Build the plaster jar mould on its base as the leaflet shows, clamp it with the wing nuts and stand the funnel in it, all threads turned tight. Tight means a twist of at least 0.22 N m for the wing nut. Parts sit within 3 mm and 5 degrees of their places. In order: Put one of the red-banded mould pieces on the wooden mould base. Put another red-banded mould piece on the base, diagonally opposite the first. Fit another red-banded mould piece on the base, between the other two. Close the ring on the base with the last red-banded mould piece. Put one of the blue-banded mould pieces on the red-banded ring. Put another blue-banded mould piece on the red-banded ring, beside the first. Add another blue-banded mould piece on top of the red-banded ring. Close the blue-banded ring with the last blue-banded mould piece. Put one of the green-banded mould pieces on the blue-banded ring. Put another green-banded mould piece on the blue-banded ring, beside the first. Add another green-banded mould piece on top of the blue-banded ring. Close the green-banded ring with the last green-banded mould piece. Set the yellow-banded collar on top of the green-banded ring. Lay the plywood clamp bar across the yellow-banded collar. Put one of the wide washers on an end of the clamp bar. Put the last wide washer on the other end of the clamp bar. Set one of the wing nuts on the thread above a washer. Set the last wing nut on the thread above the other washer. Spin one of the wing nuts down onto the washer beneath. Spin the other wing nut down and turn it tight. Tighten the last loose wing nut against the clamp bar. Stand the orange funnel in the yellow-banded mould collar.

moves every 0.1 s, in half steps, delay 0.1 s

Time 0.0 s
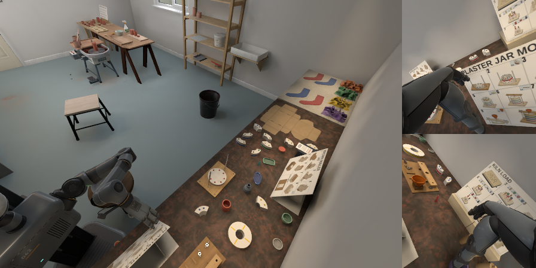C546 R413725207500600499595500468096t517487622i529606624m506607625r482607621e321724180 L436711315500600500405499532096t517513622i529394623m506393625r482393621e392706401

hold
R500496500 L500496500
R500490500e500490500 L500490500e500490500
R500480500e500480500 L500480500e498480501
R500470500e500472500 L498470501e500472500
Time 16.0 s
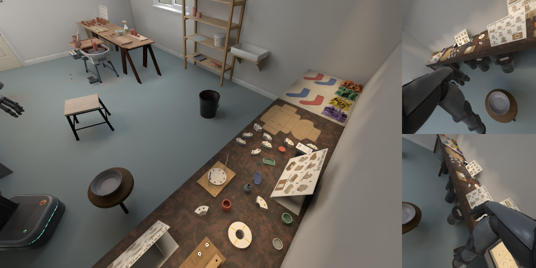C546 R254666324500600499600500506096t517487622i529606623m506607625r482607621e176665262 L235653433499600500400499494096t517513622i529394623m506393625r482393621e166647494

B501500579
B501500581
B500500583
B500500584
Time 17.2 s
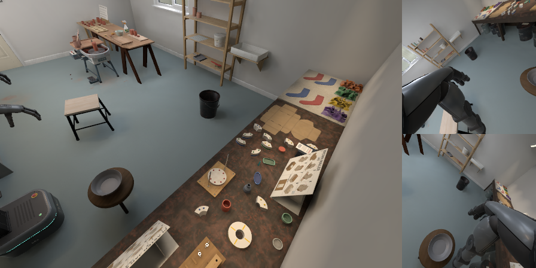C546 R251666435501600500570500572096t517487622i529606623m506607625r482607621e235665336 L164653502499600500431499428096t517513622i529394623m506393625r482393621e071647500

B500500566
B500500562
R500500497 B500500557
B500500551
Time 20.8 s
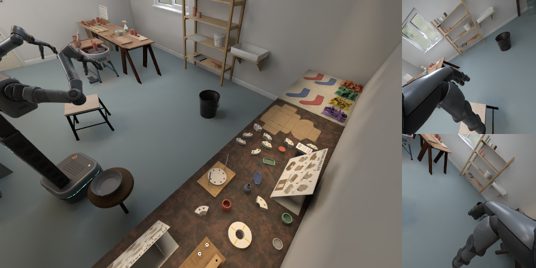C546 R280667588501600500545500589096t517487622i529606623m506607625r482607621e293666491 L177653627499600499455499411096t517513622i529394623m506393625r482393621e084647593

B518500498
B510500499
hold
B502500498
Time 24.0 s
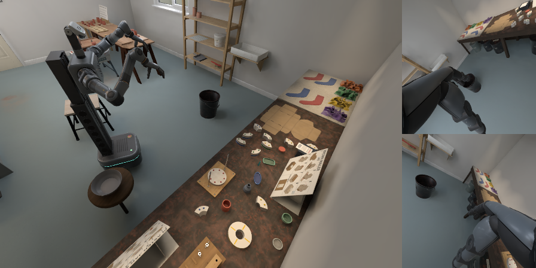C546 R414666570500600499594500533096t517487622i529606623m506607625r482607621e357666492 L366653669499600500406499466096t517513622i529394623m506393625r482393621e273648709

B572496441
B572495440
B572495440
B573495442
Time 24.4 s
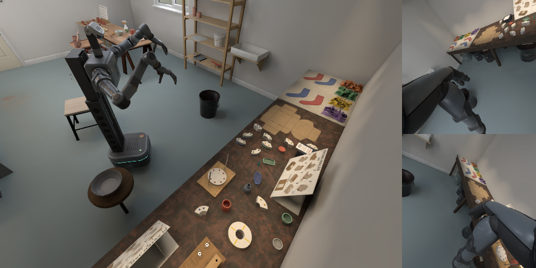C546 R441666550500600499599500515096t517487622i529606623m506607625r482607621e370666484 L413653656499600500401499485096t517513622i529394623m506393625r482393621e327648712

B573496443
B573496442
B572495441
B572495441
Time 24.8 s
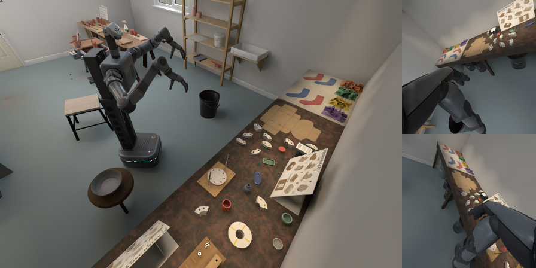C546 R464666525500600499600500497096t517487622i529606623m506607625r482607621e382666474 L455653635499600500400499503096t517513622i529394623m506393625r482393621e382648706

B571496443
B570496446
B569496445
B567496445
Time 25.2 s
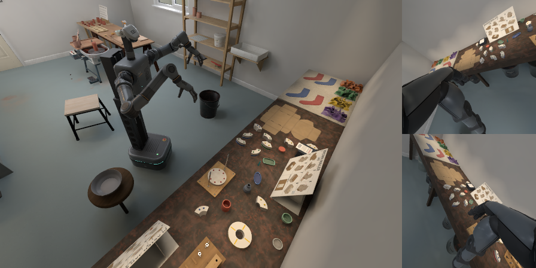C546 R481666497500600499598500478096t517487622i529606623m506607625r482607621e391666461 L493653606499600500402499521096t517513622i529394623m506393625r482393621e434648690

B566496447
B565496449
B564497451
B562497453
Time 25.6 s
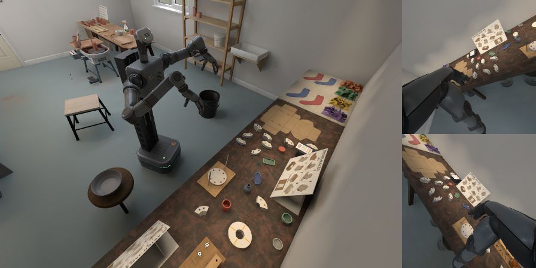C546 R492666468500600499592500462096t517487622i529606623m506607625r482607621e397666448 L523653574500600501407499538096t517513622i529394623m506393625r482393621e480648666

B560497453
B558497455
B556498458
B553498460
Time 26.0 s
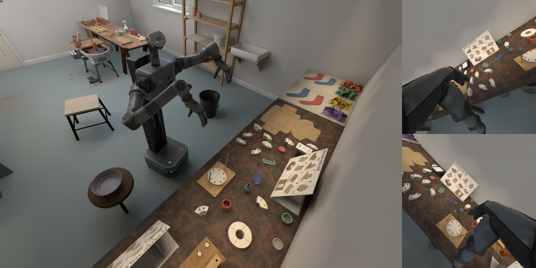C546 R498666441500600499585500448096t517487622i529606623m506607625r482607621e401666436 L544653541500600501414499551096t517513622i529394623m506393625r482393621e516648638

B551498460
B548498461
B546498465
B543499467
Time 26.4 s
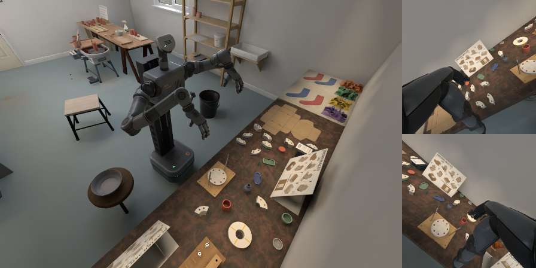C546 R500666418500600499578500437096t517487622i529606623m506607625r482607621e403666425 L559653511500600501422499562096t517513622i529394623m506393625r482393621e544648610

B541499470
R500498503 B538499471
B535499473
R499500501 B531499477
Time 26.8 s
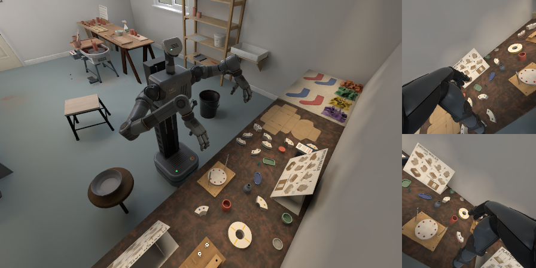C546 R499666399500600499571500430096t517487622i529606623m506607625r482607621e404665416 L567653486500600501428499570096t517513622i529394623m506393625r482393621e563648585

L497498503 B528500479
B525500482
R500498503 L500498506 B522500483
B518500485
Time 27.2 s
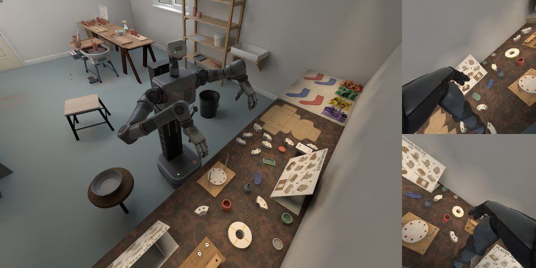C546 R498666387500600499567500425096t517487622i529606623m506607625r482607621e404666409 L571653469500600501433499574096t517513622i529394623m506393625r482393621e575647567

B515500487
B512500490
B509500492
B505500494
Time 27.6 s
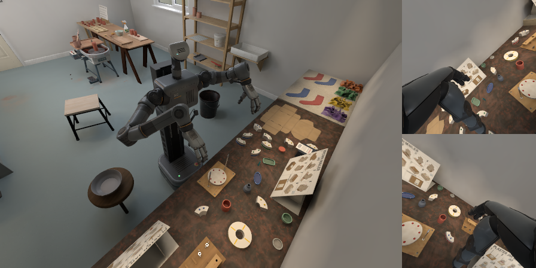C546 R498666381500600500564500423096t517487622i529606623m506607625r482607621e404666406 L574653461500600501435499576096t517513622i529394623m506393625r482393621e581647557

hold
hold
hold
hold
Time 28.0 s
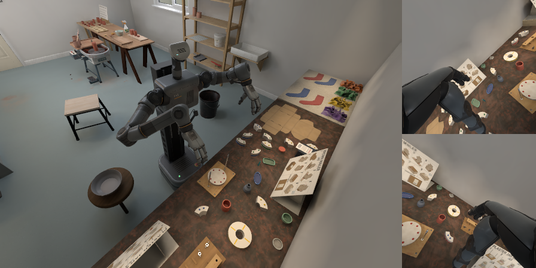C546 R497666380500600499564500423096t517487622i529606623m506607625r482607621e404666405 L574652459500600501436499577096t517513622i529394623m506393625r482393621e582647555

hold
hold
hold
hold
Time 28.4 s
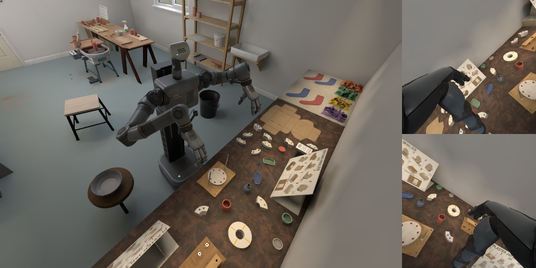C546 R497666380500600499563500423096t517487622i529606623m506607625r482607621e404666405 L574653459500600501436499577096t517513622i529394623m506393625r482393621e582647555

hold
Rm500492500r500498500
Rm500470495r502475501
Rm500448475r505446485
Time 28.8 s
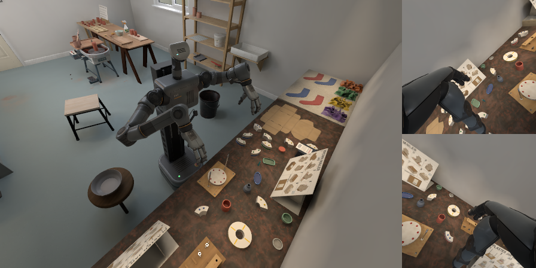C546 R497666380500600499563500423096t517487622i529606623m506601625r482604621e404666405 L573652459500600501436499577096t517513622i529394623m506393625r482393621e582647555

Ri500499500m500450455r504442459
Rm500471459r502463447
Rr500487467
hold
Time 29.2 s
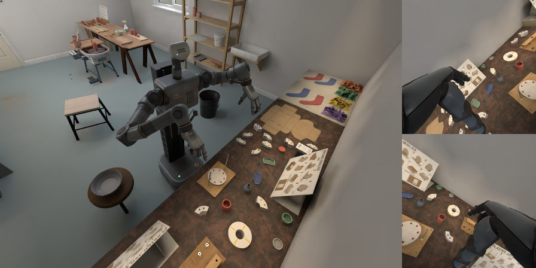C546 R497666380500600499563500423071t517487622i529605624m506545579r487540575e404666405 L573652459500600501436499577096t517513622i529394623m506393625r482393621e582647555

Rm500499497r500500495
R500498500t500503501i499492501r500501496
R501490498t500508502i499486502m500500499
R502490494500502500500t500512502i499485501
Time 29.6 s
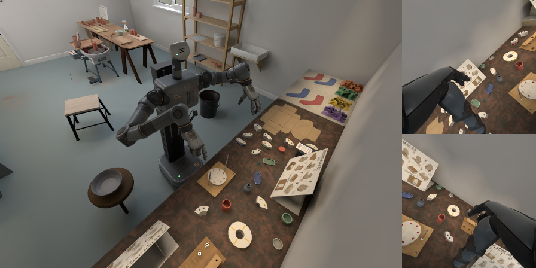C546 R497666380500600499563500423066t517489622i528600624m506544575r487540567e404665405 L573652459500600501436499577096t517513622i529394623m506393625r482393621e582647555

R504508485500504500500t500511501i499487500
R508536478500506500500t500511500i499489500
R510566469500510500500t500509500i500495500
R510590462500514500500t500510500i500495500
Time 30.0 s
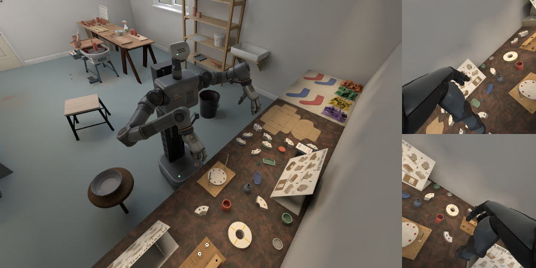C546 R498670376499600499560500420043t517503624i527583625m506544575r487540567e405666405 L574652459500600501436500577096t517513622i529394623m506393625r482393621e582647555

R513610459500520500500t500502500i500496500
R514622455500524500500t501512500i499484498m500500498r500500498
R514628455498526499500t500501500i500499500m500500501r500500499
R514628455498528499500t499500499i500504500m500500501r500500501
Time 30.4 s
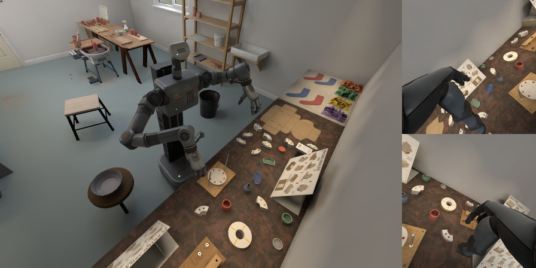C546 R501695367499600500547501412028t518513624i526572624m506544574r487540566e405675407 L573652459500600501436499577096t517513622i529394623m506393625r482393621e582647555

R515628453498528499500t499499500r500500501
R515628453498528499500e530544511
R514628455498526499500e534540512
R514624455498524499500
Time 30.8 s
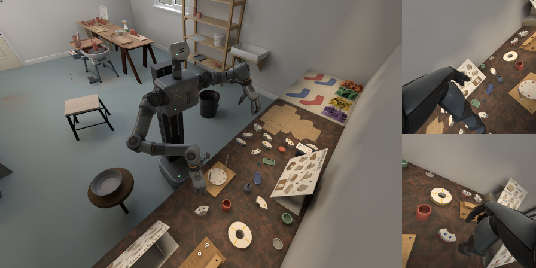C546 R504723357499600500528501404032t517513624i526579625m506544575r487540567e410685410 L573652459500600501436500577096t517513622i529394623m506393625r482393621e582648555

R513618459498520499500t500500499
R509608466498514499500
R507594475498508499500
R504578483498504499500
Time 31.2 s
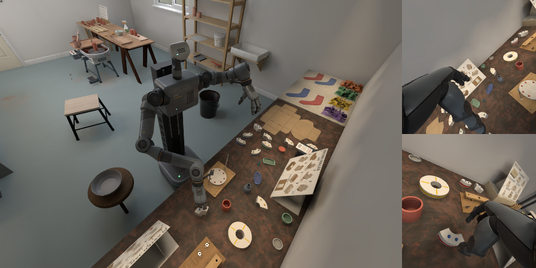C546 R506749349499600501516501401032t517513623i526579625m506544575r487540567e420694413 L574653459500600501436499577096t517513622i529394623m506393625r482393621e582647555

R502556491
R500536497
R500516500e500500500
hold
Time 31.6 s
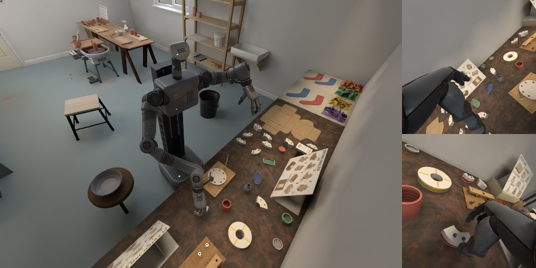C546 R507760347499600500515501401032t517513623i526579625m506544575r487540567e424698415 L574652459500600501436499577096t517513622i529394623m506393625r482393621e582647555

R500498500
hold
R500502500
R499510504
R499520507500498500500
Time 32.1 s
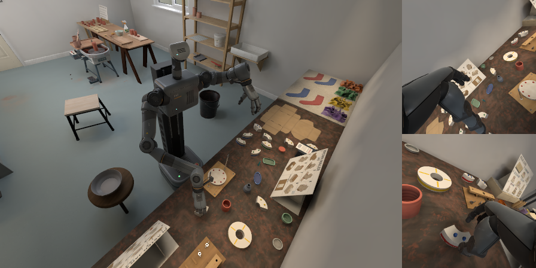C546 R507760347500600500515500401032t517513623i526579625m506544575r487540567e424697415 L574652459500600501436499577096t517513622i529394623m506393625r482393621e582647555

R499534507
R501542506
R500538503
R500526500
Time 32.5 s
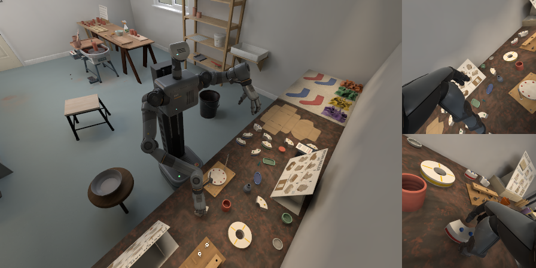C546 R507768349499600500516500401032t517513623i526579625m506544575r487540567e425700417 L573652459500600501436499577096t517513622i529394623m506393625r482393621e582647555

R500512500
hold
hold
R500500500t500503500i500497500
Rt500509500i499491500
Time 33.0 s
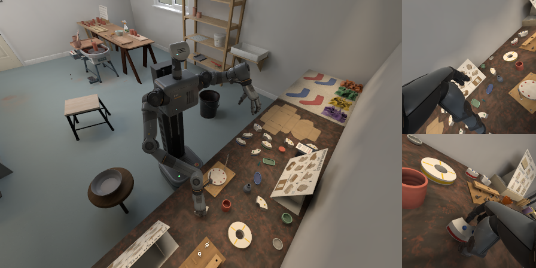C546 R507770349500600500516500401032t517513623i526579625m506544575r487540567e426701418 L573652459500600501436499577096t517513622i529394623m506393625r482393621e582647555

Rt500512500i499488500
Rt500511500i499489500
Rt500508500i500498500
Rt501504499i500493498m500500499r500500499
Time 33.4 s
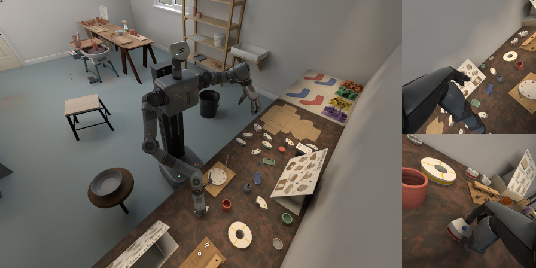C546 R507770349500600500516500401017t517523623i526570625m506544575r487540567e426701418 L574652459500600501436499577096t517513622i529394623m506393625r482393621e582647555

Rt502514496i499482494m500500497r500500497
Rt503524492i498473489
Ri498475490m500500497r500500497
Rt504527492i498473490m500500497r500500497
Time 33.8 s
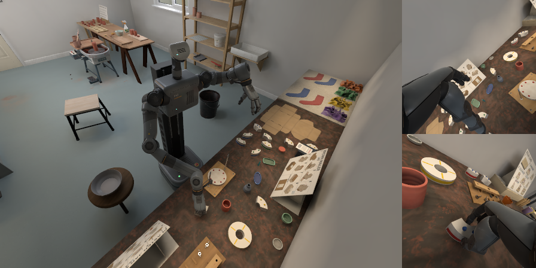C546 R507771349500600500516500401015t515524623i525567624m506544572r487540564e426701418 L574653459500600501436499577096t517513622i529394623m506393625r482393621e582647555

Ri498474490m500500497r500500497
Rm500500497r500500497
Rt507527492m500500497r500500497
R500496500t508526492i498475490m500500497
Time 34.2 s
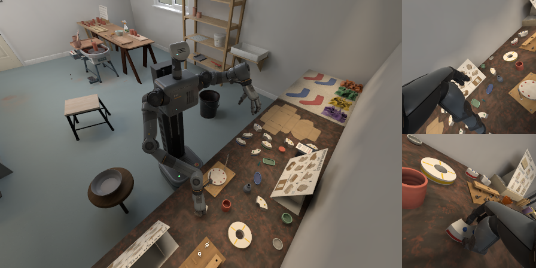C546 R507770349500600500516500401014t513524623i525566624m506544568r487540560e426701418 L574652459500600501436499577096t517513622i529394623m506393625r482393621e582647555

R500484500t508525493i498476491m500500497r500501498
R500468500
R502442501t507524493m500501498r500501498
R500418503500502500500i498476491m500501498r500501499e480474481
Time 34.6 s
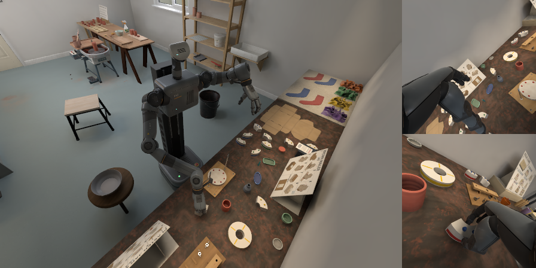C546 R507766349500600500516500401015t515524623i525567625m506544565r487541558e425700417 L574653459500600501436499577096t517513622i529394623m506393625r482393621e582647555

R503394505500506500500t506523493i498477491r500501499e482468478
R509378508500508500500i498477492r500501499e494468479
R516370513502510501500e506466479
R526372521502514501500e524466481
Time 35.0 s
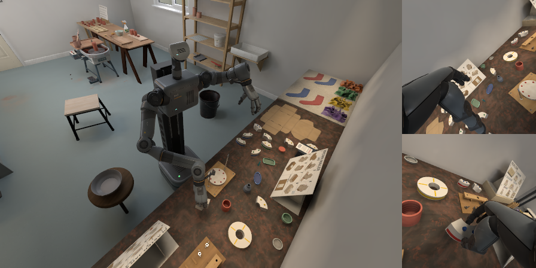C546 R508742350500600500512500401015t515524623i525567625m506545563r486542556e422694413 L573652459500600501436499577096t517513622i529394623m506393625r482393621e582647555

R542386534500514500500t506521494i498477492e542470483
R557406547500514500500i498478492
R574442561502514501500t506520494i498479492
R586474575502514501500t505519495i498479493
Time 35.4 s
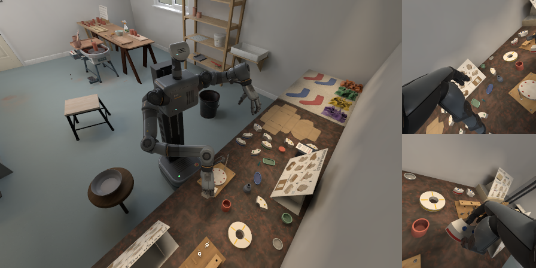C546 R518719358501600499501499400015t516524623i525567625m506545563r486543556e430688410 L573652459500600501436499577096t517513622i529394623m506393625r482393621e582648555

R585492592500516500500i498480493
R573498606500516500500e575506528
R552500620500516500500e558512530
R530498622500514500500
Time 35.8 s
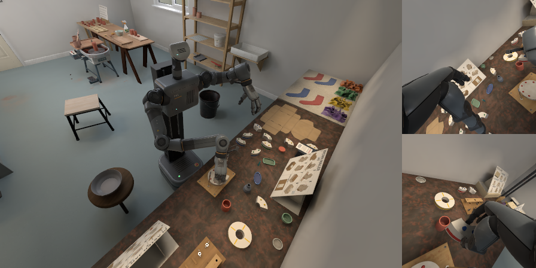C546 R536718379501600500489500401015t516524623i525567625m506545563r486543556e448689414 L574653459500600501436499577096t517513622i529394623m506393625r482393621e582647555

R510500608500512500500t505521494i498478492e523514519
R497502593500510500500e502456476
R489510584502508501500e497416453
R481538577500510503500e501430467
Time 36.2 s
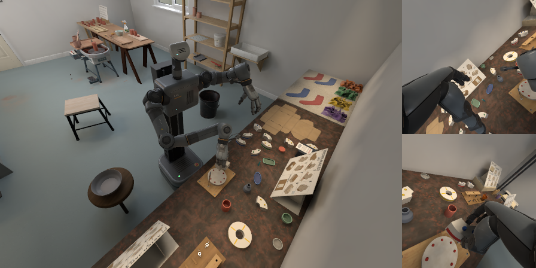C546 R538718403502600499480499402015t516524623i525567625m506545563r486543556e453688416 L574652459500600501436499577096t517513622i529394623m506393625r482393621e582647555

R482570576502512501500e509460486
R486596558502510501500e514482499
R492608535502508501500e514512511
R497602516e509530518
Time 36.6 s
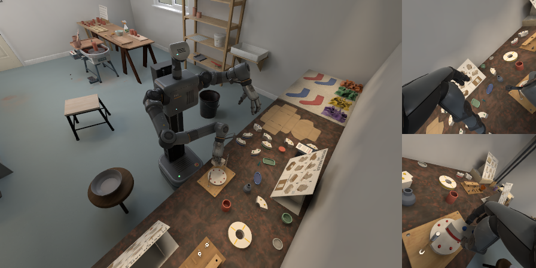C546 R535735417501600498473499404015t516524623i525567625m506545563r486543556e455678412 L574652459500600501436499577096t517513622i529394623m506393625r482393621e582647555

R498588509e505532517
R497562503
R497536500
R498518499
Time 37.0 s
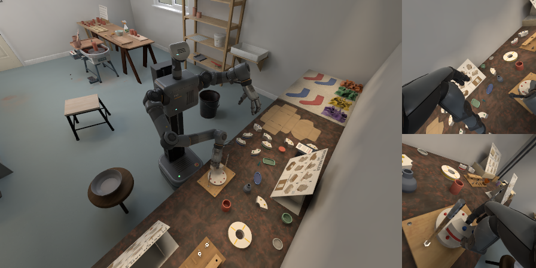C546 R534752419501600499472499404015t516524623i525567625m506545563r486543556e457684416 L574653459500600501436499577096t517513622i529394623m506393625r482393621e582648555

R500504500
hold
hold
hold
hold
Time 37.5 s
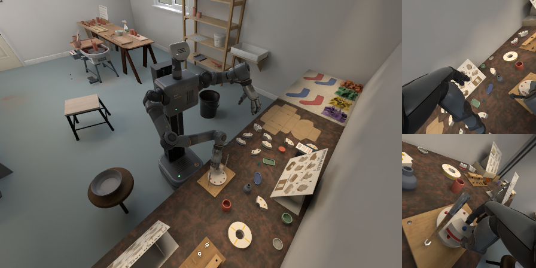C546 R534753419501600499472500404015t516524623i525567625m506545563r486543556e457685416 L574652459500600501436499577096t517513622i529394623m506393625r482393621e582648555

R503500503497494500500
R505504507496488502500
R505508507496488502500
R503514505497492500500t505522494i498477492
R502518501498496499500
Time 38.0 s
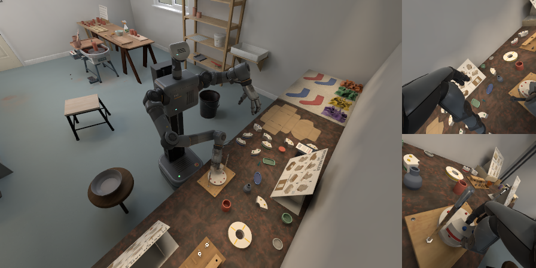C546 R535754420500600497478497403015t516524623i525567625m506545563r486543556e457685416 L574653459500600501436499577096t517513622i529394623m506393625r482393621e582648555

R498520499
R498516499
R500512500
R502510501
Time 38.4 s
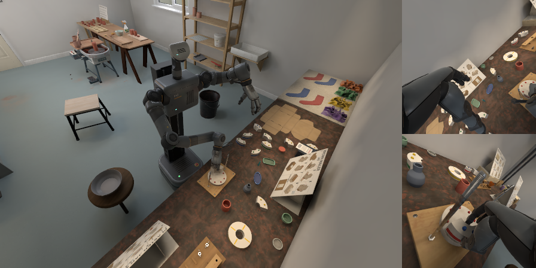C546 R535758420501600496481496402015t516524623i525567625m506545563r486543556e457686417 L574652459500600501436499577096t517513622i529394623m506393625r482393621e582648555

R499508502t505521494i498478492
hold
hold
R500502500
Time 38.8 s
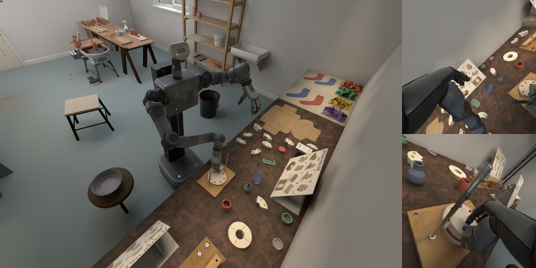C546 R535760420501600496481496402015t516524623i525567625m506545563r486543556e457687418 L574652459500600501436499577096t517513622i529394623m506393625r482393621e582647555

Lm500507500r500502500
Lm500533495r502520501
Li500501500m500555474r504551488
Lm500550458r505561459
Lm500527462r503541450
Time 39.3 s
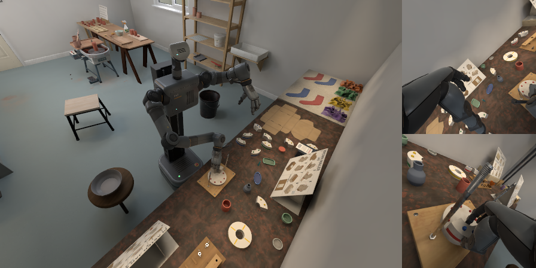C546 R535760420501600496480496402015t516524623i525567625m506545563r486543556e458687418 L573652459500600501436499577084t517513622i529395624m506429617r484419621e582648555

hold
Lm500502493
Lm500500495r500500494
Lm500500496r500500496 E503500
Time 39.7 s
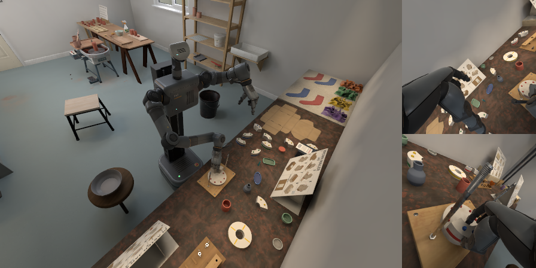C546 R535760420501600496480496402015t516524623i525567625m506545563r486543556e457687418 L573652459500600501436499577071t517513622i529395624m506456579r487460571e582648555

E519499
E548498
E578497
E595496
